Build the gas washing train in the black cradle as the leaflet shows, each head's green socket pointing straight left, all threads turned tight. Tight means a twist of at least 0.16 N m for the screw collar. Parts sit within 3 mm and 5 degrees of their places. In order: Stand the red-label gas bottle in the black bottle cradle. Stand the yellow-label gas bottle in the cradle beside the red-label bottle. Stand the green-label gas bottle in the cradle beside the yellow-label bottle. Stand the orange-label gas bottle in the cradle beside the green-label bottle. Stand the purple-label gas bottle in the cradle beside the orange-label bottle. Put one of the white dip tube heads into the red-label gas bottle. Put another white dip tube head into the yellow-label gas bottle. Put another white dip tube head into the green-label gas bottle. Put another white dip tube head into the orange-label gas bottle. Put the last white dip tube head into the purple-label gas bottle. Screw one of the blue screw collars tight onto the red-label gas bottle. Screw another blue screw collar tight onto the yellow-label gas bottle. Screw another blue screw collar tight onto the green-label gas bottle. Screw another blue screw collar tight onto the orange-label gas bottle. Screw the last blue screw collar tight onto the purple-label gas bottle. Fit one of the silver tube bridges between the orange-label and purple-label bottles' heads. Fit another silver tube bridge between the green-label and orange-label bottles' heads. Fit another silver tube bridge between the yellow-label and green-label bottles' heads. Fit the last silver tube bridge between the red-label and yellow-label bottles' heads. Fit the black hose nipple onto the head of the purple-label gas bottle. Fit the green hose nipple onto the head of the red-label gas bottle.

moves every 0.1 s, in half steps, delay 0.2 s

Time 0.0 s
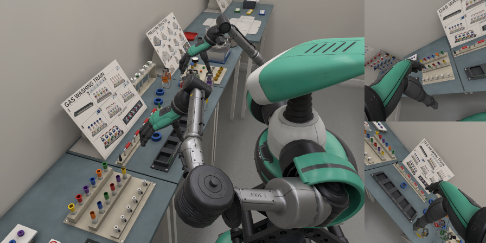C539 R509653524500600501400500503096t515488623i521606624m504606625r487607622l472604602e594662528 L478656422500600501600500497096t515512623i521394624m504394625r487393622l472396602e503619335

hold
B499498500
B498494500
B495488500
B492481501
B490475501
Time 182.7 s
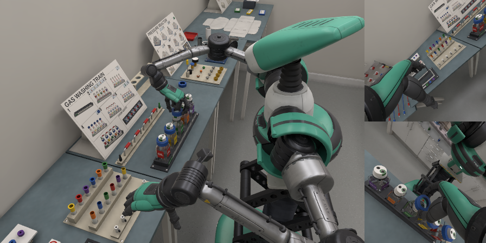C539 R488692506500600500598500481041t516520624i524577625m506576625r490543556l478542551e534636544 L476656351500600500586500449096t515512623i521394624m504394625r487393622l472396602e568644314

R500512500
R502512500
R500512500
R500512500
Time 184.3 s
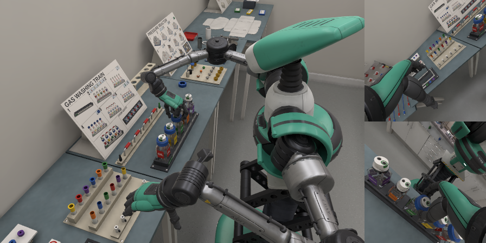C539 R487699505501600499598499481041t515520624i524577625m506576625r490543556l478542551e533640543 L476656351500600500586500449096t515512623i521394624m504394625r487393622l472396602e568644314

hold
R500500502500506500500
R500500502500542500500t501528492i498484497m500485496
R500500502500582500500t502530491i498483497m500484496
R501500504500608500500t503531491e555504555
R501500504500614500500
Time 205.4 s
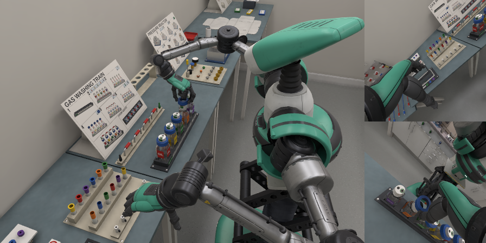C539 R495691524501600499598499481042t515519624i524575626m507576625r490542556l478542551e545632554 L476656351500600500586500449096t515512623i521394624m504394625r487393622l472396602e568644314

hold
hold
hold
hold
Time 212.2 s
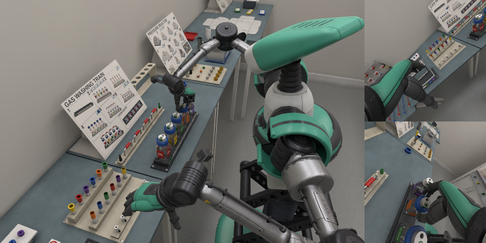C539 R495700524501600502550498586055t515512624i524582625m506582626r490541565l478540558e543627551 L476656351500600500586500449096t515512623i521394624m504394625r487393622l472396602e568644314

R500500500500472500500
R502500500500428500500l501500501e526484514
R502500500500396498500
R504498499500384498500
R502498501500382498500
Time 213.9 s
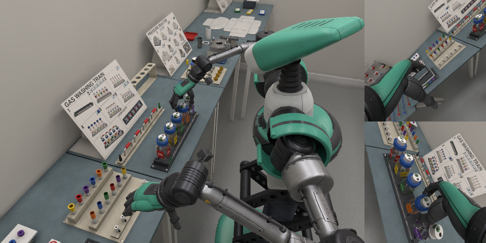C539 R496700524501600503412502452055t515512624i524582625m506582626r490541566l479540559e591642569 L476656351500600500586500449096t515512623i521394624m504394625r487393622l472396602e568644314

R497498503498392499500
R496498501498386499500e402474487
R496498501500382498500
R498500499500382498500e390480470
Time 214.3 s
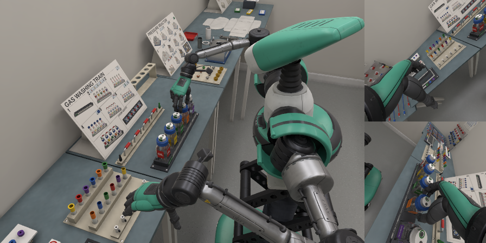C539 R495699525500600502464502407055t515512624i524582625m506582626r490541566l479540559e577638568 L476656351500600500586500449096t515512623i521394624m504394625r487393622l472396602e568644314

R500500498500382498500
R500500498500382498500e401486457
R501502498501382498500
R501502498501382498500e420480450
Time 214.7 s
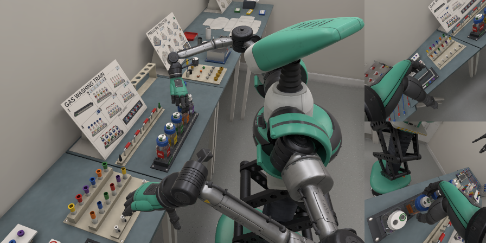C539 R495700525500600501544501410055t515512624i524582625m506582626r490541566l479540559e557635562 L476656351500600500586500449096t515512623i521394624m504394625r487393622l472396602e568644314

R502502500501398498500
R500498502502440500500
R500502502502478500500
R500500502
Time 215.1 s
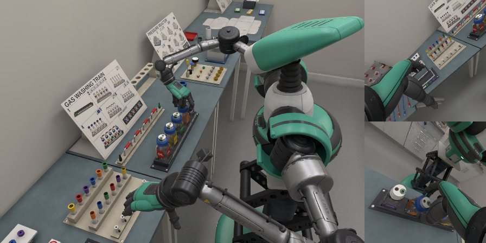C539 R495700524500600501593500463055t515512624i524582625m506582626r490541566l479540559e545632554 L476656351500600500586500449096t515512623i521394624m504394625r487393622l472396602e568644314

Rt500504500i500495500m500495500
Rt500505500
Rt500505500i500495500m500494500
Rt500504500i500495500m500494500
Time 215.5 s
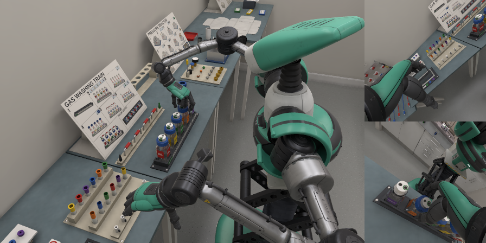C539 R495700524500600501594500466051t515513624i524579625m506580626r490541566l479540559e545632554 L476656351500600500586500449096t515512623i521394624m504394625r487393622l472396602e568644314

Rt500504500i500495500m500494499
Rt500499500i499499500m500499499
Rt501510498i499496499m500495498r500500499l500500499
Rt502523495i499491498m500490497r500500497l500500497
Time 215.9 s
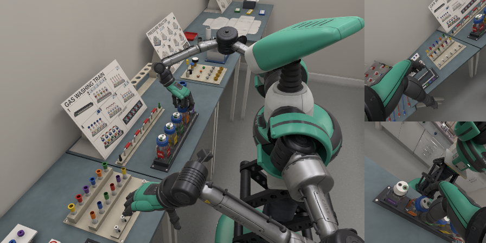C539 R495700524500600501594500466044t515516625i524574626m506575626r490541566l479540559e545632554 L476656351500600500586500449096t515512623i521394624m504394625r487393622l472396602e568644314

Rt503533491i499485496m499485495
Rr500500497
Ri498484497m500483495r500500497l501500498
Rl501501498
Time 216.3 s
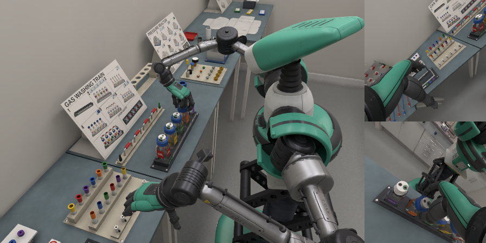C539 R495700524500600501594500466041t515519624i524574625m506575625r490541563l479540557e545632554 L476656351500600500586500449096t515512623i521394624m504394625r487393622l472396602e568644314

Rr500500497l500501498
Rt502531491r500500497l500500498
hold
R500498500500502500500r500501497l500501498
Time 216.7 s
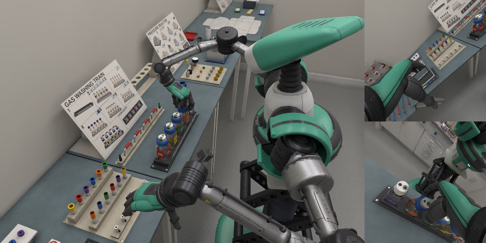C539 R495700524500600501594500466041t515518624i524574625m507575625r490541560l479541554e545632554 L476656351500600500586500449096t515512623i521394624m504394625r487393622l472396602e568644314

R500500500500534500500
R500500500500574502500e537500526
R500500502500602502500t504531491r499501499l500501498
R503500503500608502500
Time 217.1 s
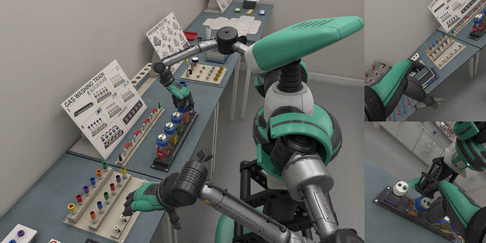C539 R495700524501600502588500453041t514519624i525574625m507575625r490541557l479541552e548633556 L476656351500600500586500449096t515512623i521394624m504394625r487393622l472396602e568644314

R500500502500610502500e587508544
R500500502501610504500
R500500502501610504500
R502500501501608504500
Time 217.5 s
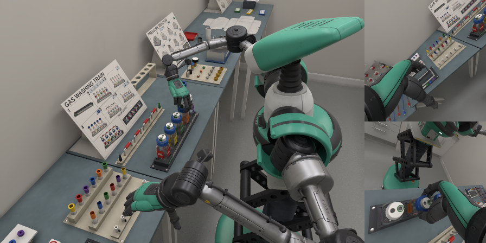C539 R495700524501600502533502406041t515519624i525574625m507575625r490542556l478542551e563634564 L476656351500600500586500449096t515512623i521394624m504394625r487393622l472396602e568644314

R500500502501608504500
R500500502501610504500
R500500502501606504500
R502500500501600504500
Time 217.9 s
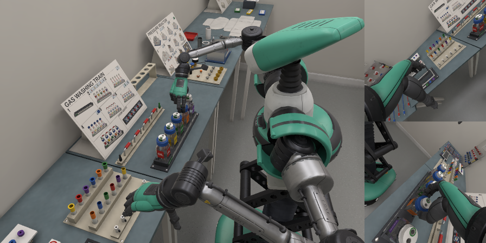C539 R495700524501600502460502408041t515519624i525574625m507575625r490542556l478542551e583639569 L476656351500600500586500449096t515512623i521394624m504394625r487393622l472396602e568644314

R502500500500596502500
R500500500502596501500
R500500500502596501500
R500500500503596503500
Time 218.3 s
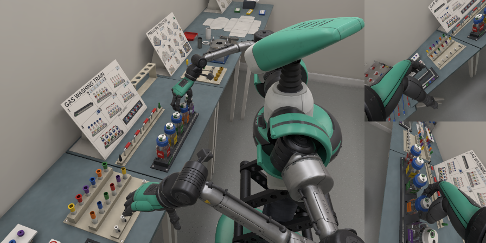C539 R495700524501600501411501454041t515518624i525574625m507575625r490542556l478542551e593643569 L476656351500600500586500449096t515512623i521394624m504394625r487393622l472396602e568644314

R502500500503598503500
R500500500502604501500e425470498
R500500498502608501500
R500502498502610501500e382454480 Le502498501
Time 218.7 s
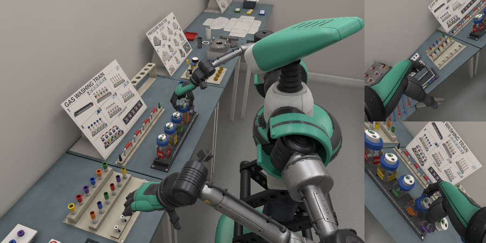C539 R496700524500600501402500519041t515519624i525574625m507575625r490542556l478542551e586640569 L476656351500600500586500449096t515512623i521394624m504394625r487393622l472396602e568644314

R500502498502606501500
R500500500502590501500
R500500500502572500500e420476466
R500500502500562500500 Le498506499
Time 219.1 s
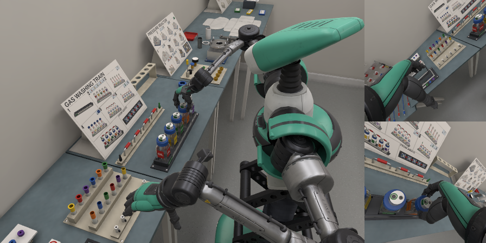C539 R495700523500600501440499580041t515519624i525574625m507575625r490542556l478542551e564634564 L476657351500600500586500449096t515512623i521394624m504394625r487393622l472396602e568644314

R500500502500560500500
R500500500500558500500
R500500500502558500500
R500502500502558500500t507531492i497484496r500501499e462502479
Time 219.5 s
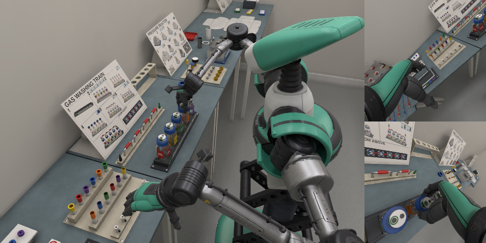C539 R495701524500600501480499598040t514519624i525574625m507575626r490542556l478542551e554631559 L476656351500600500586500449096t515512623i521394624m504394625r487393622l472396602e568644314

R502500501500558502500e465492476
R502500501500544500500e474484480 Le500498500
R502500500500530500500t510531491
R502500500500522500500e486486487
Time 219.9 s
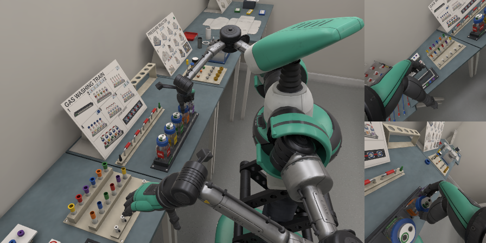C539 R495701524500600502518498598040t511518624i525573625m507575626r490543556l478542550e547630555 L476656351500600500586500449096t515512623i521394624m504394625r487393622l472396602e567645314

R502500501500492500500t514532491m498482494e505506505
Re508510508
Rt515532491
hold
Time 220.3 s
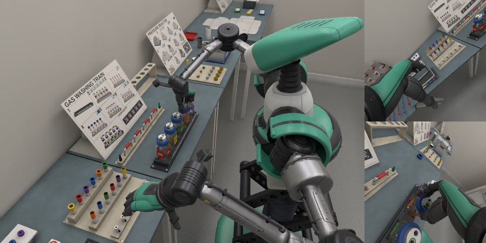C539 R495701524500600502521498598040t510518624i525572625m507575626r490543556l478542550e547630555 L476657351500600500586500449096t515512623i521394624m504394625r487393622l472396602e567644314

hold
Rt507517497i498492499m499491498
Rt499500500i500499500m500499500
Rt500499500i500501500m500501500
Rt500499500i500502500m500502500
Rt501499500m500502500
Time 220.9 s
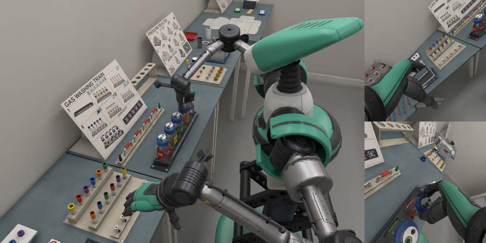C539 R495701524500600501520499598043t510516624i525573626m507576626r490543556l478542550e547630555 L476656351500600500586500449096t515512623i521394624m504394625r487393622l472396602e567645314

Rt501498500i500503500m500503500
Rt502493500i499509500m500507500r500499504l500498503
R500498500t503494500m500506499l500499503
Rt503496500i499506500r500498507l501498506
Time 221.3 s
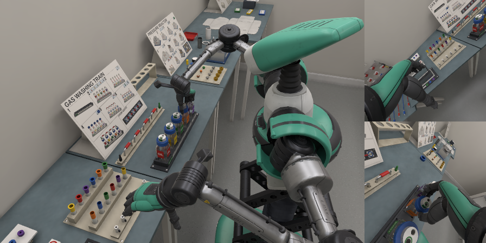C539 R495701524500600502521498598048t511514624i526576626m507579626r490543556l478542550e547630555 L476656351500600500586500449096t515512623i521394624m504394625r487393622l472396602e567645314

Rl501499503
R500486500500498500500t501498500i499503500m499503500r500500504l501498503
R501460504500492500500r500500502l500499503e515470502 Le498500500
R501436520500478500500r500500502e536458512
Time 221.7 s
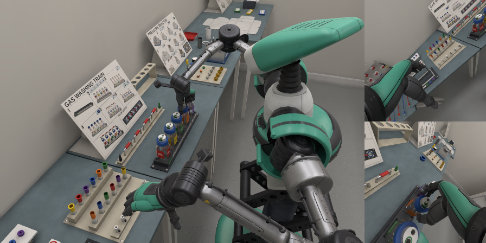C539 R495700524500600502521498598059t514509624i524584626m507584625r490541563l479540556e547630555 L476656351500600500586500449096t515512623i521394624m504394625r487393622l472396602e567645314

R501422545500464500500r500500502e564460527
R504440573498456500500r500500502l500500501
R504470598498454500500
R505506612500454500500
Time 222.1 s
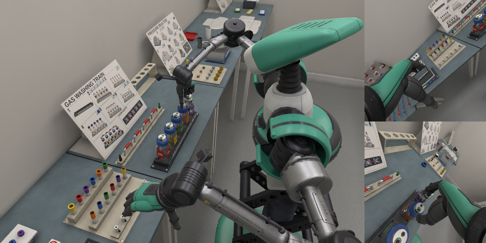C539 R495688530500600501503499600063t514508624i524586626m506586625r490541565l478539559e559624560 L476656351500600500586500449096t515512623i521394624m504394625r487393622l472396602e567645314

R502522615502454500500l501500501
R501528613502456500500
R503530613500458500500
R505530614500458502500
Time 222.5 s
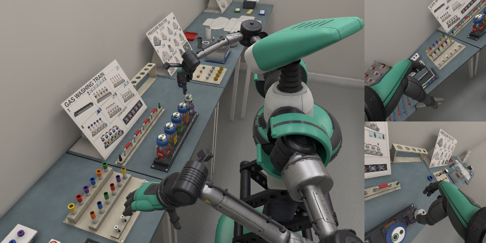C539 R495689551500600500472500596064t514508624i524586626m506586625r490541566l479539559e580634568 L476656351500600500586500449096t515512623i521394624m504394625r487393622l472396602e567645314

R505530614500456502500
R503528613500456502500
R503528613500456500500
R503528613500458500500
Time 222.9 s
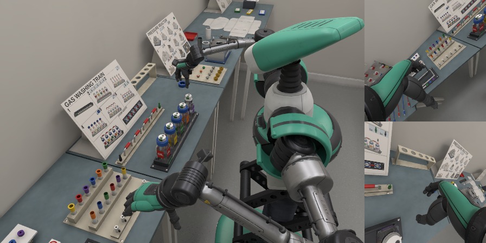C539 R496694573500600500445500583064t514508624i524586626m506586625r490541566l479539560e595643569 L476656351500600500586500449096t515512623i521394624m504394625r487393622l472396602e567645314

R503530613500458502500
R503530611500458502500
R503528611500456502500
R503528611500456500500
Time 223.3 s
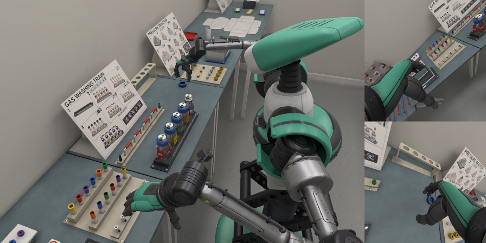C539 R496700595500600500423500563064t514508624i524586626m506586625r490541566l479539560e599646568 L476656351500600500586500449096t515512623i521394624m504394625r487393622l472396602e567645314

R503530611498456500500
R501542595500460502500
R499564570503464503500
R497576540502472501500
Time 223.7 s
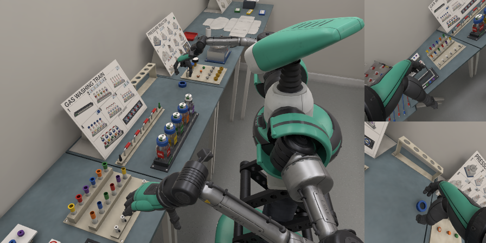C539 R497707617501600498407502537064t514508624i524586626m506586625r490541566l479539560e589643569 L476656351500600500586500449096t515512623i521394624m504394625r487393622l472396602e567645314

R498566517502482501500
R499544502500490502500
hold
hold
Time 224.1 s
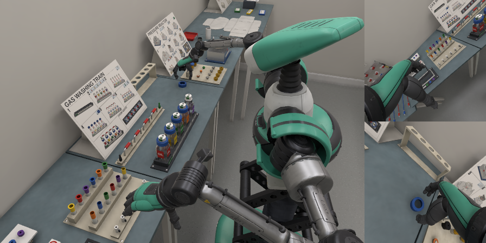C539 R497720625501600499402501521064t514508624i524586626m506586625r490541566l479539560e579646569 L476656351500600500586500449096t515512623i521394624m504394625r487393622l472396602e567645314

hold
hold
hold
R494512499502498500500t501504500i500496500m500495500
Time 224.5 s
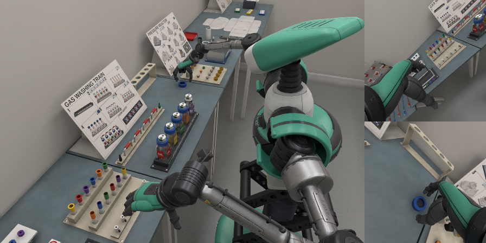C539 R497721624500600499402500520064t514508624i524586626m506586625r490541566l479539560e579646569 L476656351500600500586500449096t515512623i521394624m504394625r487393622l472396602e567645314

R488524501
R488534501i500496500
R494532501t500506500r500500499l500500499
R500522500t500501500r500499500l500501500
hold
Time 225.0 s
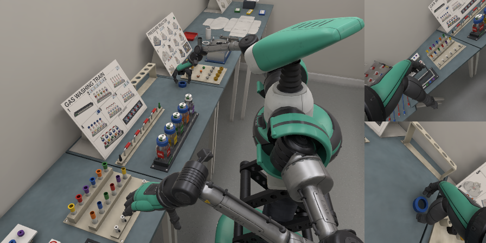C539 R495726625500600500402500519056t515511624i524582626m506582625r490541566l479539560e574649568 L476656351500600500586500449096t515512623i521394624m504394625r487393622l472396602e567645314

hold
Rt500503500i500497500m500497500
Rt500505500i500495500m500495500
Ri500495500
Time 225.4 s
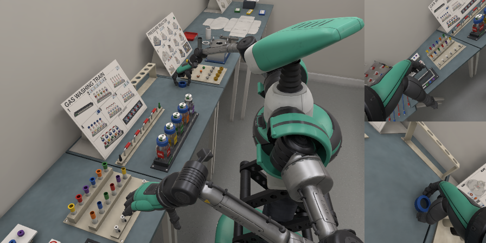C539 R495728625500600500402500519054t515512624i524582626m506582625r490540566l479540560e574649568 L476656351500600500586500449096t515512623i521394624m504394625r487393622l472396602e567645314

R500500500t500504500i500495500m500495500
Rt500504500i500494500m500495500
Rt500499500i500499500m500498500
Rt500507499i500497499m500498499r500500499l500500499
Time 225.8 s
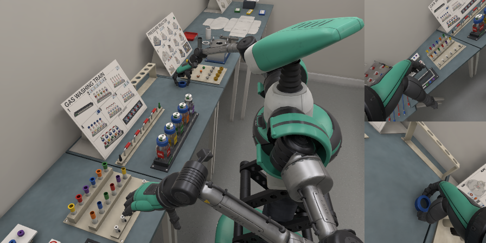C539 R495728625500600500402500519045t515516624i524577626m506576625r490540566l479540560e574649568 L476656351500600500586500449096t515512623i521394624m504394625r487393622l472396602e567645314

Rt501516497i499494498m500495498r500500497l500500497
Rt501522496i499491498m500492497
Ri499491499r500500497
Ri499489498m500490497r500500497l501501498
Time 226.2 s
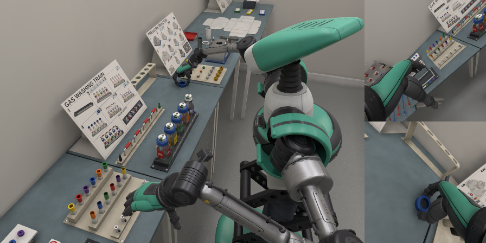C539 R495728625500600500402500519042t515518624i524575625m506575625r490540564l479540557e574649568 L476656351500600500586500449096t515512623i521394624m504394625r487393622l472396602e567645314

Rr500500497l501501498
Rm500490498r500500497l501501498
Rr500500497l500500498
R501488496500492500500
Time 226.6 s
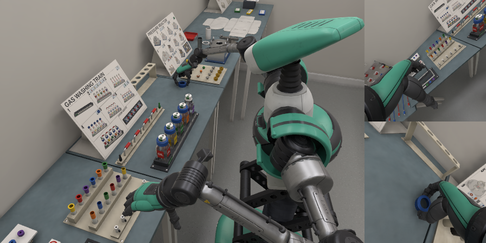C539 R495728625500600500402500519041t515518624i524575625m506575625r490540561l479541555e574649568 L476656351500600500586500449096t515512623i521394624m504394625r487393622l472396602e567645314

R501468487500478500500t502520496r500501497l500500498
R503454468500456500500
R506452443500436500500
R508456426500422500500r500501499l500501498
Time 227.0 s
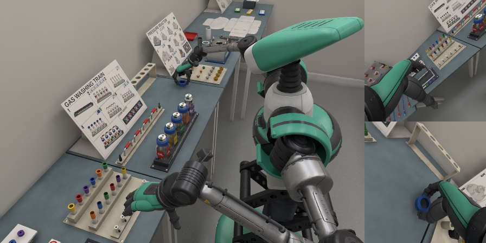C539 R495723622500600500400500505041t515518624i524575625m506575625r490540558l479541553e575648568 L476656351500600500586500449096t515512623i521394624m504394625r487393622l472396602e567645314

R509458418500416500500
R507458418500416498500
R506460416498416499500r499501499
R506460416498416499500
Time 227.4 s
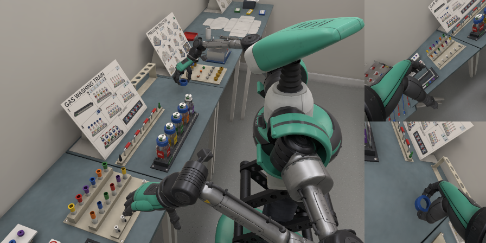C539 R497715607500600501412501452041t515518624i524575625m506575625r490541557l478542551e577646568 L476656351500600500586500449096t515512623i521394624m504394625r487393622l472396602e567645314

R506460416498416499500
R506458416500416498500e472480495
R506458416500414498500
R506456416498416499500
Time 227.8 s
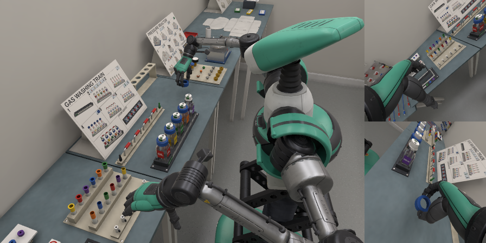C539 R498707590500600501453501412041t515518624i524575625m506575625r490542556l478542551e573644568 L476656351500600500586500449096t515512623i521394624m504394625r487393622l472396602e567645314

R506460414498416499500
R506460414500416498500
R506460416500416498500
R506458416500416498500e467478490
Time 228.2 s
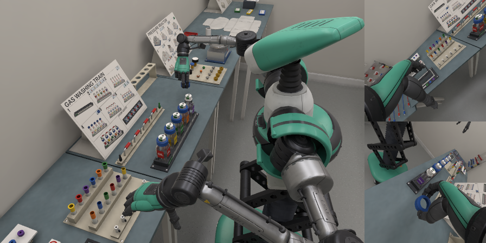C539 R500698574499600501509501400041t515518624i524575625m506575625r490542556l478542551e569641566 L476656351500600500586500449096t515512623i521394624m504394625r487393622l472396602e567644314

R506458416499416496500
R506458416500416498500
R508460416500416498500
R507468420500416498500e469472485
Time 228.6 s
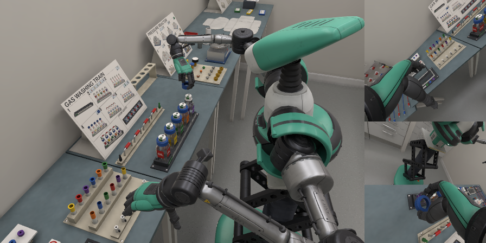C539 R501690558500600500563500422041t515518624i524575625m506575625r490542556l478542551e563637564 L476656351500600500586500449096t515512623i521394624m504394625r487393622l472396602e567644314

R507484426500418498500e469456481
R506508447500434498500e471466482
R502528473500458498500e481488488
R502538493500480498500e488504495
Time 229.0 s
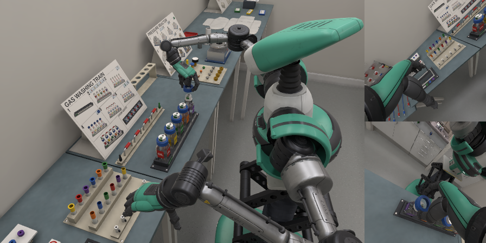C539 R502687543500600501594500466041t515518624i524575625m506575625r490542556l478542551e557631561 L476656351500600500586500449096t515512623i521394624m504394625r487393622l472396602e567645314

Re496506499
R500506502
hold
hold
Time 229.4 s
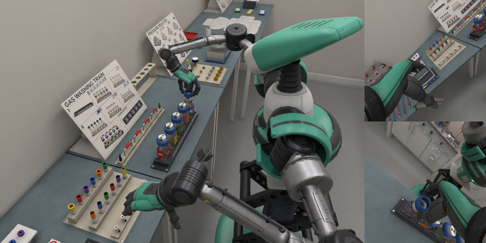C539 R503692543501600500597499475041t515518624i524575625m506575625r490542556l478542551e556632560 L476656351500600500586500449096t515512623i521394624m504394625r487393622l472396602e567645314

hold
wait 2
R499504502499500502500
R497508503497500503500
R499510502
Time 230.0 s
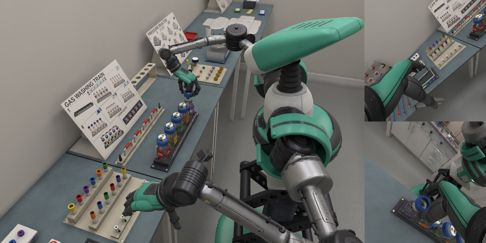C539 R502692543501600500597499474041t515518624i524575625m506575625r490542556l478542551e556632561 L476656351500600500586500449096t515512623i521394624m504394625r487393622l472396602e567645314

R500510502498500500500
R500512500
R500512500
R500512500
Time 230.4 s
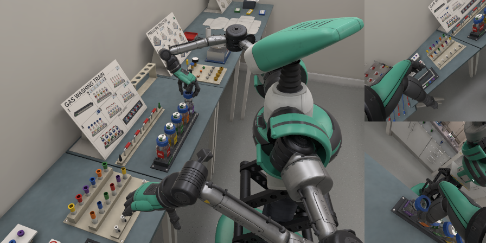C539 R502694543500600499597500475041t515518624i524575625m506575625r490542556l478542551e556633561 L476656351500600500586500449096t515512623i521394624m504394625r487393622l472396602e567645314

R500512500
R500512500
R500512500
R500512500
